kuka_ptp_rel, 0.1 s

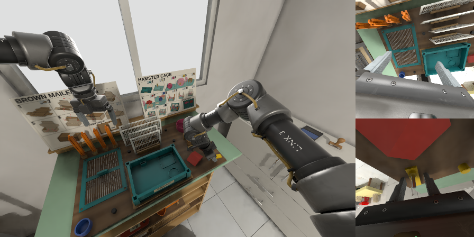R joints 98 0 -138 89 -72 3 -103, 533 -229 876, 7 -50 -86, 99 14 0, 44. L joints 129 31 -128 94 -72 32 147, 553 308 1136, 0 0 -100, 0 -100 0, 110. Torso joints 773. Base. Camera 136 -5 1481, 78 -4 -63, -6 -100 0

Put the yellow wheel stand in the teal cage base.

R: PTP_REL {A1 -0.02, A2 -0.02, A3 -0.02, A4 -0.06, A5 0.00, A6 0.02, A7 -0.04}
R: GRIP(4.2)
